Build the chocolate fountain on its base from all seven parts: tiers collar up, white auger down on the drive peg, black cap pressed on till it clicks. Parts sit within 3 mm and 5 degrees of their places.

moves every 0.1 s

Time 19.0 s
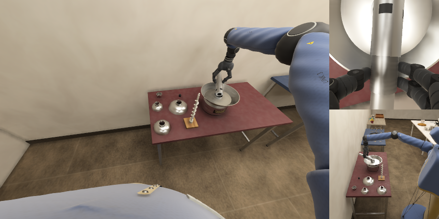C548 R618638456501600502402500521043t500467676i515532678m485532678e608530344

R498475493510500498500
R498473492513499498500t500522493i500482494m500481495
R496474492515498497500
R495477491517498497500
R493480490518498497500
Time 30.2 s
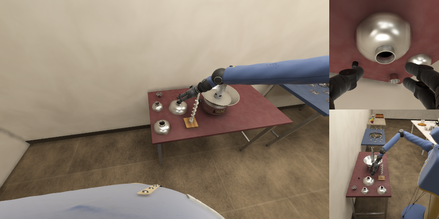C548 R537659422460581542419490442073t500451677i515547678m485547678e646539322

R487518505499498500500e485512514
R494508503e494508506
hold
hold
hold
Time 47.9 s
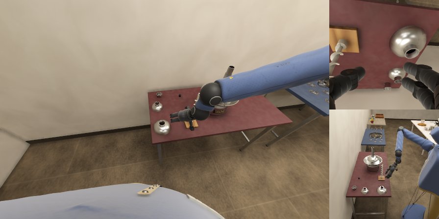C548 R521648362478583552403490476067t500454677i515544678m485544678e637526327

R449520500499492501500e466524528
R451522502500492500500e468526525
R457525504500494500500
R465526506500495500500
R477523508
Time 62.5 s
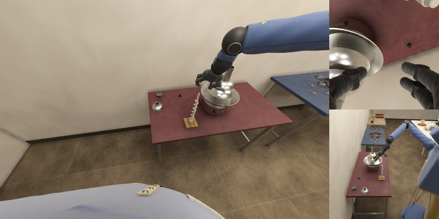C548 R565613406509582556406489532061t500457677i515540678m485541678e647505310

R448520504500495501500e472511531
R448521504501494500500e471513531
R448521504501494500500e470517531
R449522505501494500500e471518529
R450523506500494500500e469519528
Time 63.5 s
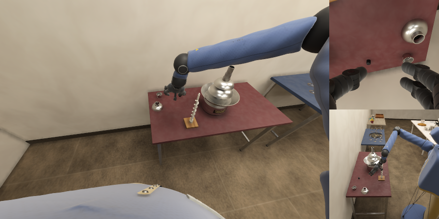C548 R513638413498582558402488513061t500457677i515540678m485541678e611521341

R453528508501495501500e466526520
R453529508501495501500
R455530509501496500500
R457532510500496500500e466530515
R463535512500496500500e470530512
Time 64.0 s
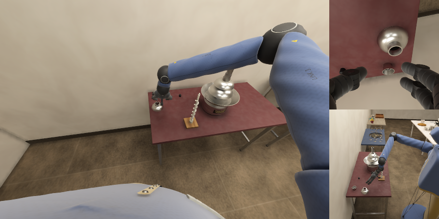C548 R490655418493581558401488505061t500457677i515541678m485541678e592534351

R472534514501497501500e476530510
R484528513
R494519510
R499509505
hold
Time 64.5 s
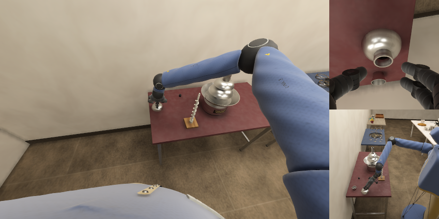C548 R482668424491581558401487503061t500457677i515541678m485541678e584545354

hold
hold
hold
R500500500
hold
R500499499
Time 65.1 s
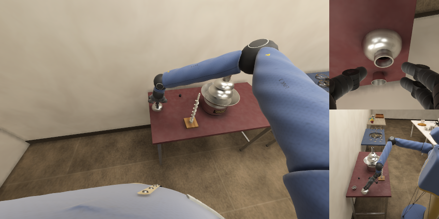C548 R482668424491581558401487503061t500457677i515541678m485541678e585545354

hold
hold
hold
R497506502500499499500t500502500i500499500m500498500
R496513506t500508499i500494499m500494499
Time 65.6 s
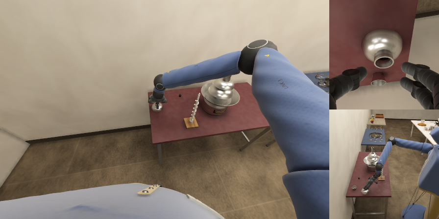C548 R482669424491581558401487502061t500457677i515540678m485541678e584546354

R496519509t500503500i500498500m500498500
R498519512t500509498i500492499m500493499e493515503
R499517509t500498500i500501500m500500501e493511503
R499511507e496509502
R499506503t500496501e498507500
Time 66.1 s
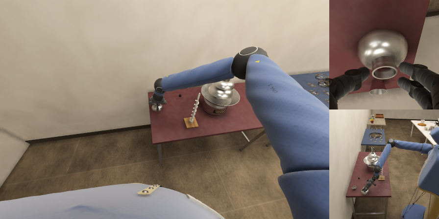C548 R481678429491581558401488502052t500462676i515536677m485537678e581551355

Ri500502501m500501500e501506500
hold
Rt500503500i500496500m500495499
Rt500510500i500489500
Ri500495500m500495500
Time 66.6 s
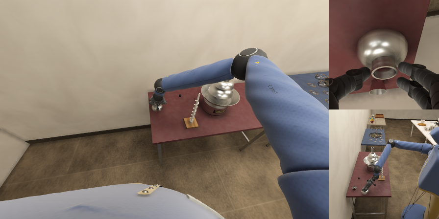C548 R481679430491581558401488502048t500464676i515535678m485534678e581553355

Rt500504500i500495500m500496500
Rt500499500i500499500m500496500
Rt500501500i500499500m500501500
Rt500510498i500493499m500495499
Rt500518495i500487496m500489497
Rt500522493i500482495m500485496
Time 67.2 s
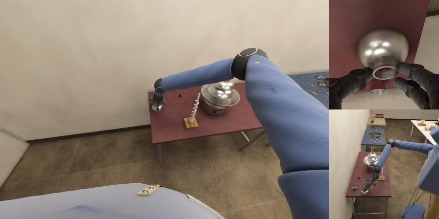C548 R481679430491581558401488502036t500471676i515532678m485527677e581553355

Rt500517494i500483495m500490497
Rt500514495i500484496m500496499
Rt500510497i500486497m500503502
Rt500507498i500488497m500506502
R499498499t500505499i500490498m500507503
R499491499t500504499i500491498m500508503
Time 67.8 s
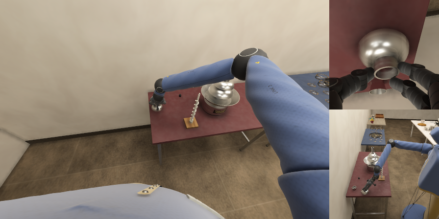C548 R481679430491581558401487502033t500473676i515533679m485522676e582553355

R500481499t500503499
R501467499500501499500t500503499i500492498m500501500e501478499
R505456499t500503499e506470497
R515450499500502500500t500504499i500490498e517468494
R528452499500503500500t500505499m500499500e527470491
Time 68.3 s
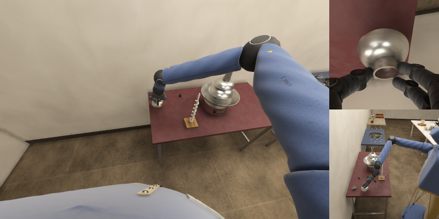C548 R483664429492581558401488502036t500471676i515533678m485526677e586540353

R537454499499503500500t500506499i500489498m500498500e533470488
R541457500499503500500t500507498i500490498e535472486
R542460500500504500500i500492498m500499499e534475485
R542461500500504499500t500505499m500501500e534475483
R543462499500504499500t500504499i500493499m500502500e533476482
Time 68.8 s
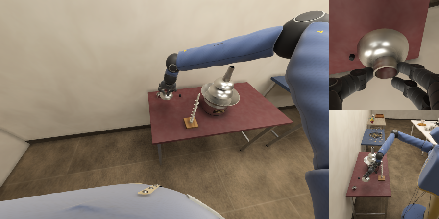C548 R505640429495581558401488509035t500471677i515532678m485525677e603525345

R543462499500505500500i500493499e532477481
R544462499500505500500e531478480
R544463499499505499500i500492498
R544463499499505499500
R543462499500505500500e529481477
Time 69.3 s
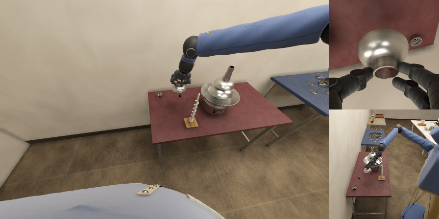C548 R527623429500581558402488517036t500470677i515532679m485526677e620512334

R544463499500506500500e528481476
R543463499500506499500e526482476
R543463499500505499500t500505499e524484476
R543462499500505499500e524485475
R543461499500505500500i500492498e523486475
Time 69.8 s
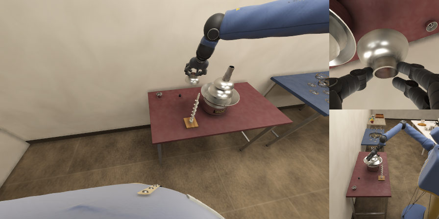C548 R553602429506581558404488527036t500470677i515532679m485526677e634502320

R542462499500505500500e522487475
R543462499500506500500e520486475
R543463499500505500500
R543462499500505499500i500493498
R544463498499505499500
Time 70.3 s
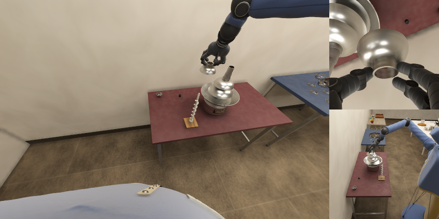C548 R577583428511581558407487535036t500470677i515532678m485526677e645495306

R545465499500504499500e516491477
R547468499500504500500e517493476
R549474498500504500500e518498477
R550483499500504500500e519504479
R544500499e518511485
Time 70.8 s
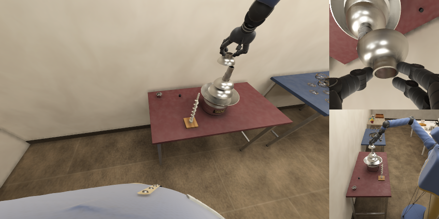C548 R602569428515581556410487542036t500470677i515532678m485526677e654492293

R535515499500502499500e517516490
R519525499e512518497
R506527500e507516502
R499524499
R497519498
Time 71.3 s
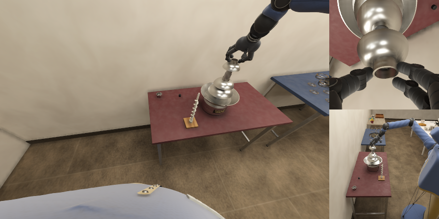C548 R613579428516581556411488543036t500470677i515532678m485526677e659498291

R498510498
R499502499
hold
hold
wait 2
R498498499
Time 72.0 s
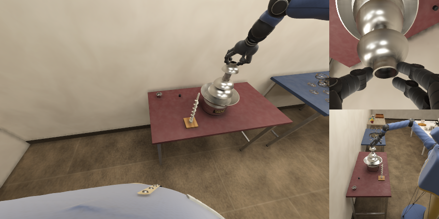C548 R612583428516581556411488543036t500470677i515532678m485526677e660500292

hold
hold
R498498499
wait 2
R499499499
R500501499
R500503500
R499504500
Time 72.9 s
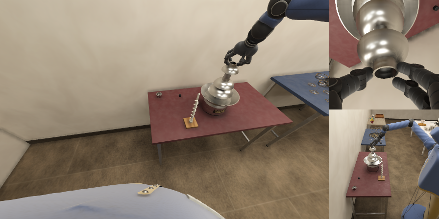C548 R613585428516581556411488543036t500470677i515532678m485526677e660501292

R499504499
R498504499
R498503499
R498503499
R499504499
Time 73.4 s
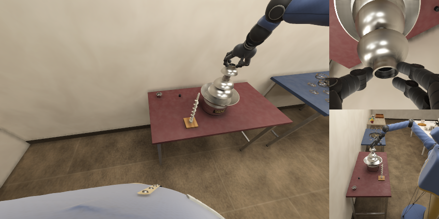C548 R613587428516581556411488543036t500470677i515532678m485526677e661502292

R499504499
R498504499
R498504499
R498504499
R499504499
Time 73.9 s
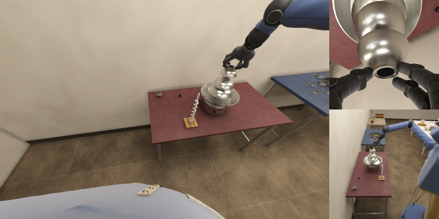C548 R613591428516581556411488543036t500470677i515532678m485526677e661504293

R499504499e500503502
R498504499e500503502
R498504499e501504501
R498504499
R499504499
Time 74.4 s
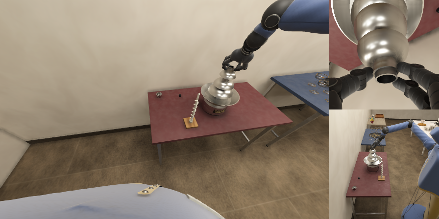C548 R613594428516581556411488543036t500470677i515532678m485526677e661505293

R499504499
R499504499
R498503499
R498503499
R498504499
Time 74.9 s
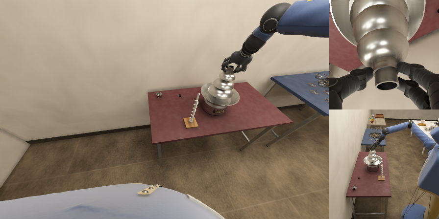C548 R613597428516581556411488543036t500470677i515532678m485527677e661506294

R498503499
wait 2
Rt500503499i500496499
Rt500499500i500499500
Rt500498500i500501500m500502500
Rt500497500i500503500m500503500
Rt500496500i500504500m500505500
Rt500491500i500508500m500509501
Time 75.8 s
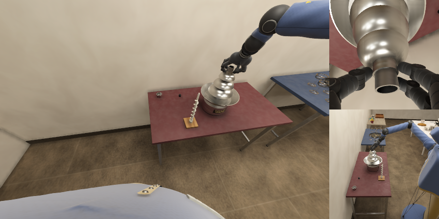C548 R613598428516581556411488543041t500468677i515534678m485528677e662507294

Ri500506500m500509501
Ri500503500m500508501
hold
hold
hold
hold
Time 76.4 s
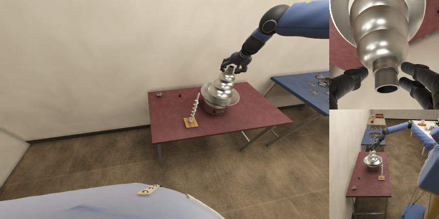C548 R613598428516581556411488543057t500459677i515540678m485539678e662507294

R497493493
R495486485
R492478476500499500500
R488474469499496500500t500505500i500495500m500496500e507487481
R484478467497491499500t500513500i500488500m500488500
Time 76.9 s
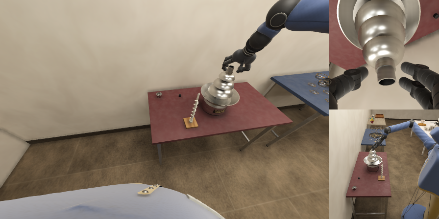C548 R610591419515581556410488541056t500460677i515539678m485539678e664503288

R481485469495485498500i500487500m500488500
R480493472495482498500t500504500i500493500m500493500
R480496475495481499500t500507498i500494499m500495499
R480498478496480499500t500504500i500496500m500497500e511504483
R481499479496480499500t500507498i500495499m500495499e510504484
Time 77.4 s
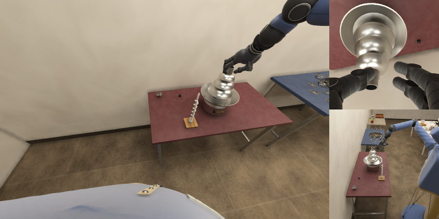C548 R600587405501585553401493512030t500474676i515526678m485527678e669502278

R481499480497480500500t500513496i500490497m500490497e510506485
R481500482498480500500t500502500i500498500m500499500
R483501483498480500500t500496502i500502501m500501501
R483502483499480500500
R483502483500480500500
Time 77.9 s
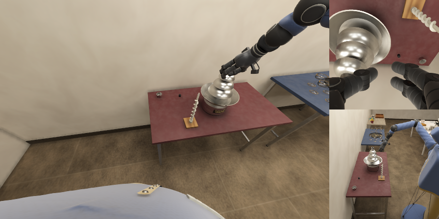C548 R591587397485587547402494480023t500477676i515522678m485523678e673504272

R482502484500480501500i500501500
R482502484501480501500e507509491
R482504484501480501500e507508491
R481504484502480501500
R480505485503480502500
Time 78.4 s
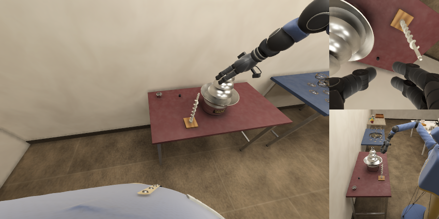C548 R581590388467586539418495443027t500474677i515524678m485524678e676508268

R480506485503481502500
R479507485503481502500
R477510485504481502500e505513498
R476512485505481503500e505512497
R474515487505482503500e504515502
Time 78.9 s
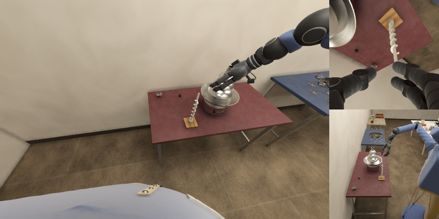C548 R570595380452582531442497418027t500474677i515524678m485524678e679514267

R474517490505484503500e502517507
R478518496503488503500e501515509
R484515500502493502500
R491508501
hold
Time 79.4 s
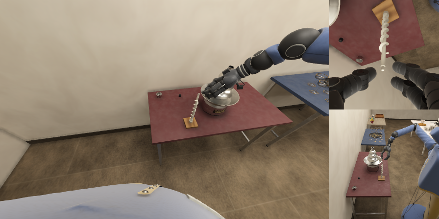C548 R560603378444579526458500409027t500474677i515524678m485524678e678519272

hold
hold
R499502500502500505500
R498505502504500510500
R498509502507500515500
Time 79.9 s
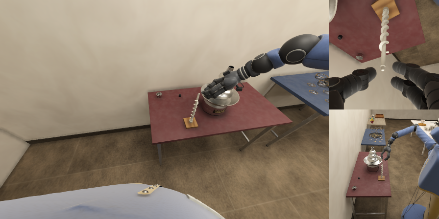C548 R560604378439574528458500409027t500474677i515524678m485524678e681524269

R496510502509500519500
R496511502510500521500e518548471
R495511502510500522500e512546476
R494511502510500522500
R494512502510500522500
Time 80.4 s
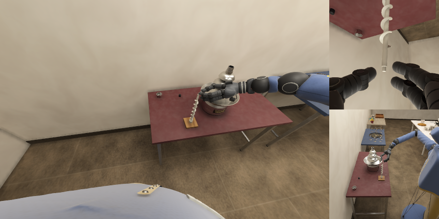C548 R557609380418543537459499409027t500474677i515524678m485524678e688546258

R495510502509501520500
R495510502508501518500
R494509502506500512500
R493508502
R494504501
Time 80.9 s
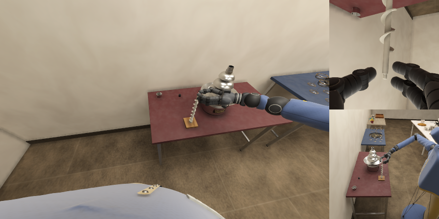C548 R554614382410518540459500409027t500474677i515524678m485524678e688561257

hold
hold
R499499499
hold
hold
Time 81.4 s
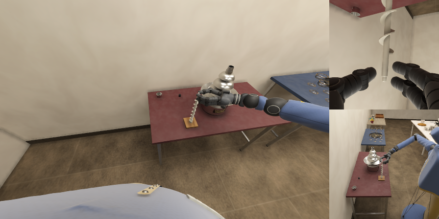C548 R554614382410517541459500409027t500474677i515524678m485524678e688562257

R499501500t500502500m500499500
R499502499500501500500t500505498i500497499m500497499
R499501499t500504500i500497500m500497500
Rt500505500i500496500m500495500
Ri500496501
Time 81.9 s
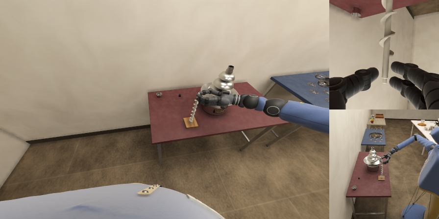C548 R554615382411517541458500409018t500480677i515521678m485520678e688562257

Rt500505500i500496500m500496500
Rt500505500i500495500m500495500
Rt500505500i500495500
Rt500505500i500495500m500495500
Rt500505500i500495500m500495500
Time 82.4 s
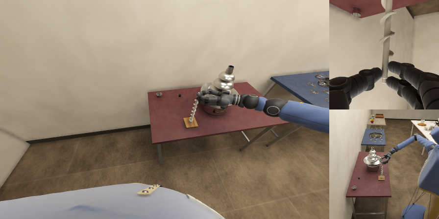C548 R554615382411517541458500409007t500485677i515515679m485515678e688562257

Rt500501499i500498499m500499499
Rt500508496i500494497m500495497
Rt500514493i500489495m500490495
Rt500517492i500487495m500487495
hold
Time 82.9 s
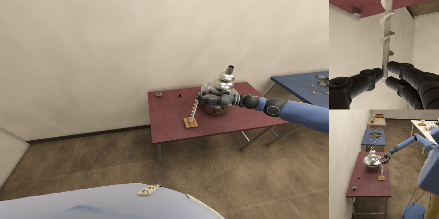C548 R554615382411517541458500409004t500487676i515514678m485514677e688562257

Ri500487495
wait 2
R499492498
R499486497501499499500e501493497
R499482498e502490496
R499479500500500499500e501491497
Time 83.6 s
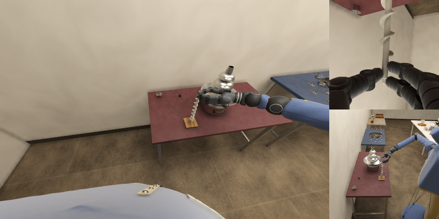C548 R554611381410518541459501409004t500487676i515514678m485513677e688560256

R501473501499503500500e503491491
R504465503499506500500e504489487
R509457506499510499500e505484483
R514451510499513498500
R517448513499515498500
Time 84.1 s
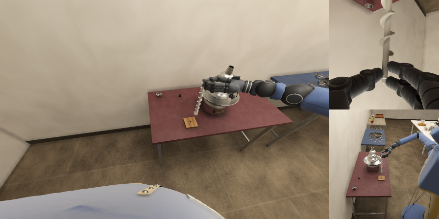C548 R560590385418520554445500417004t500487676i515514678m485513678e690552249

R519451514499517498500
R518452515499518498500e503483485
R518452514499519499500e500480490
R517454514499519499500e500480493
R516455513500519499500e499480496
